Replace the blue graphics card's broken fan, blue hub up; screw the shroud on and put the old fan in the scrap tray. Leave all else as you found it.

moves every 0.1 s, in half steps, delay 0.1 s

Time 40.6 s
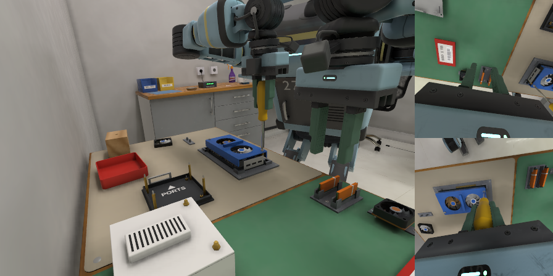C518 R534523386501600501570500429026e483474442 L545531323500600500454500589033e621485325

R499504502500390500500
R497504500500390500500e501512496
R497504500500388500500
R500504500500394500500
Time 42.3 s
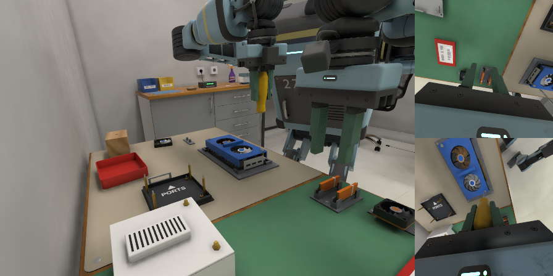C518 R531517388500600502599500515026e482473445 L545531323500600500454500589033e622484325

R475500521500612500500e482488532
R475504521503612500500e481492533
R474494520500614500500e485484534
R475500521500614500500e484488536
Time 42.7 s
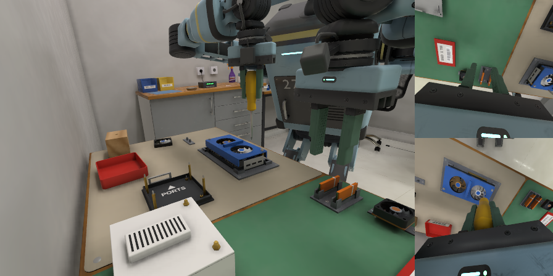C518 R526517393501600502578500438026e478470452 L545530323500600500454500589033e622484325

R475500521500614500500e487490533
R475498521502614501500e487484536
R475500521502614501500e487488536
R474500520500614500500e487488538
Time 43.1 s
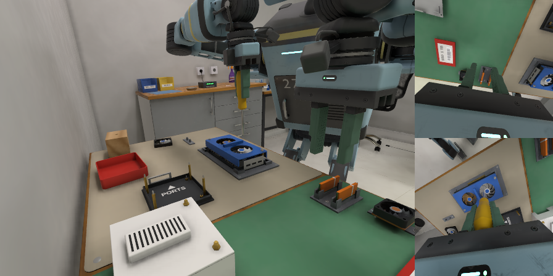C518 R521517397502600500506500400026e475467460 L545531323500600500454500589033e622484325

R473500522500616500500e490490535
R473498522500616500500e490486538
R475500521500614500500e493486535
R475500521500614500500e495486532
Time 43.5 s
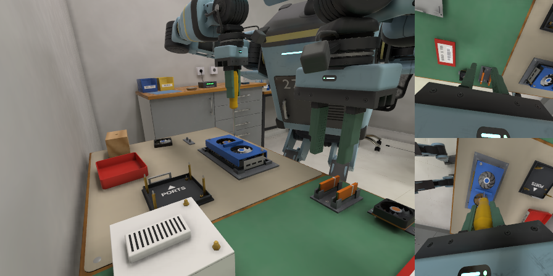C518 R515517402501600498429500430026e473465468 L545530323500600500454500589033e622484325

R474500520500614500500e495488532
R474498520500614500500e495484535
R474498523500614500500e495488535
R474500523500614500500e497490533
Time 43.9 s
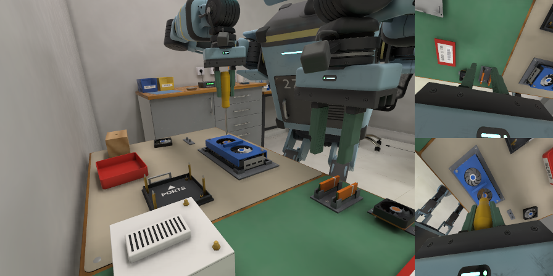C518 R510517407500600498400500506026e472462475 L545531323500600500454500589033e622484325

R473500522500614500500e497490533
R474498520500614500500e498488532
R475500521500616500500e498490532
R475500521500614500500e500490528
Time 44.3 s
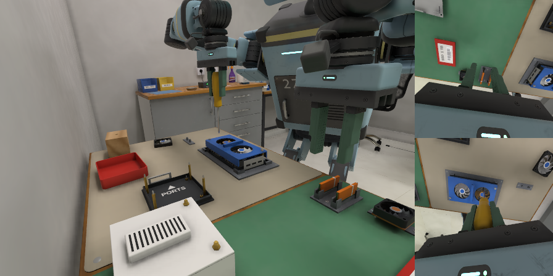C518 R504517411498600499438500579026e472460481 L545531323500600500454500589033e622484325

R474498523500614500500e499494530
R474498523500614500500e500492528
R475502521500608500500e502492527
R479506517500594500500e500498523
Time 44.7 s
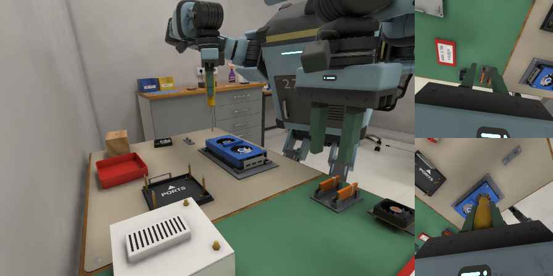C518 R499517416498600500517500599026e472458487 L545530323500600500454500589033e622484325

R487518510500560500500e498504512
R495526503499526502500
R499522502
R500508500500502500500
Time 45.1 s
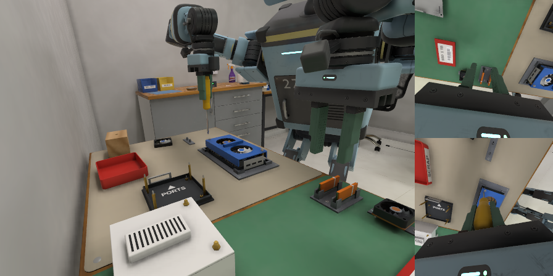C518 R496521418498600501552500586026e471459489 L545531323500600500454500589033e622484325

hold
hold
R503502502
R508506503
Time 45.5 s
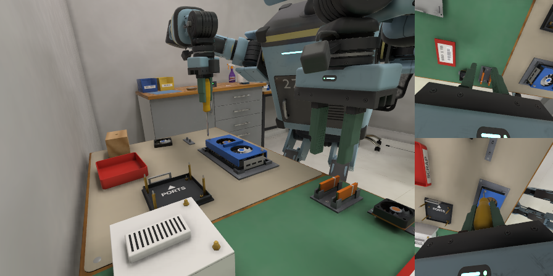C518 R496521418498600501552500585026e471460489 L545531323500600500454500589033e622484325

R506508502
R502510501
R500512500498500499500
R500514500498496499500
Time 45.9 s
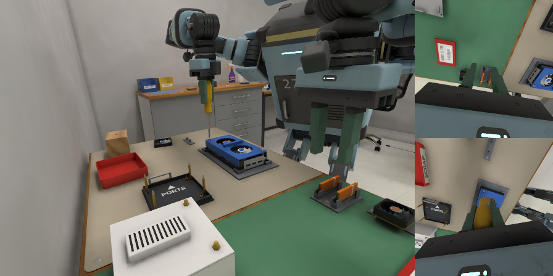C518 R497523419498600501552500585026e471460489 L545531323500600500454500589033e622484325

R500510500500476500500
R498506499500450500500
R498506499501422498500e498508499
R498506499501400498500
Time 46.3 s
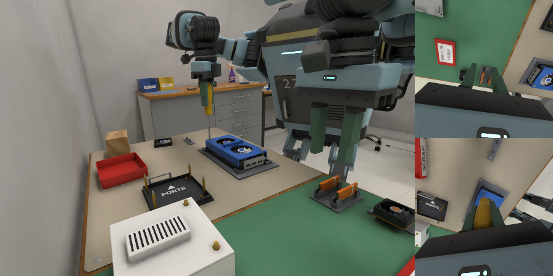C518 R497524419498600501529500596026e470462489 L545531323500600500454500589033e622484325

R500506500500388500500
R500506500498386499500e498512503
R500506500500386500500
R500506500500386500500
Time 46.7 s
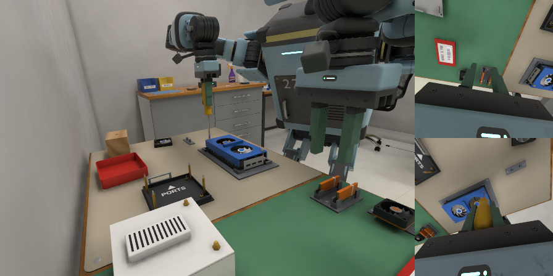C518 R497524418499600499452500588026e470464490 L545530323500600500454500589033e622484325

R500506500500386500500e498512503
R500506500501386498500
R500506500500386500500
R500506500500388500500e498510499
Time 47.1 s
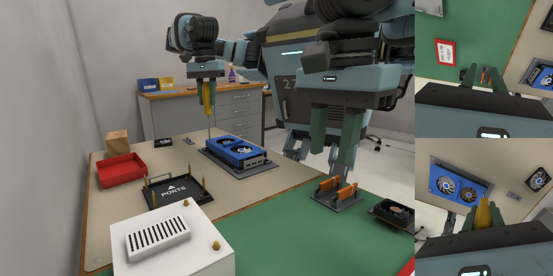C518 R497524418500600499403500524026e469467490 L545531323500600500454500589033e621485325

R500506500500386500500
R500506500500384500500
R500506500500386500500e497512500
R500506500500386500500
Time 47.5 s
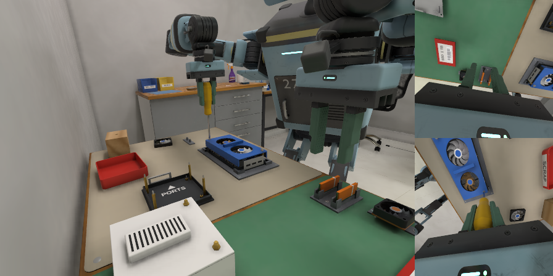C518 R498524418500600499412500453026e469468490 L545531323500600500454500589033e622484325

R500506500500386500500e500504497
R500506500500388500500
R500506500500388500500
R500506500500384500500e497510500
